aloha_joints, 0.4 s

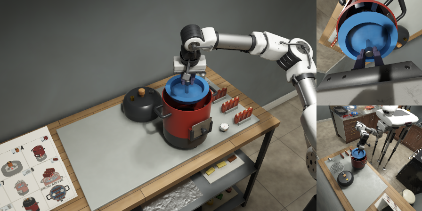R joints 17 114 -75 94 -81 104 -86, 694 266 324, 26 -7 -96, 26 97 0, 23. Torso joints 678. Base. Camera -70 582 956, 71 -18 -68, -28 -96 -3
[0.290, 1.982, -1.312, 1.640, -1.411, 1.811, -1.492, 0.21, 0.678, 0.000, 0.000, 0.000]

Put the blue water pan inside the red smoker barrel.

[0.308, 1.939, -1.352, 1.704, -1.446, 1.765, -1.452, 0.12, 0.678, 0.000, 0.000, 0.000]
